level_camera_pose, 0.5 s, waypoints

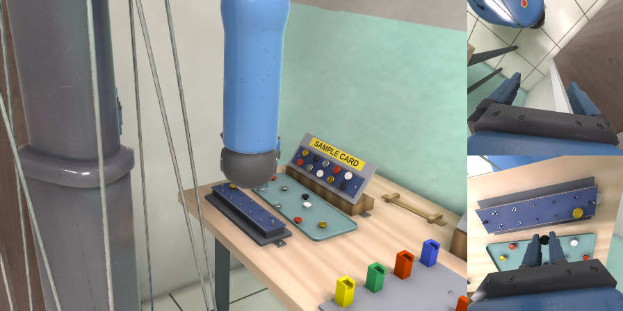R 74 537 1069, 1 100 0, -53 0 85, 19. L -360 480 1268, 0 100 0, -90 0 44, 94. Base. Camera 617, 1 40 92, 100 -2 0
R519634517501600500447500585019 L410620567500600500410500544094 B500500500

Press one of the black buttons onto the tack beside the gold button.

R508639519500600500447500585000
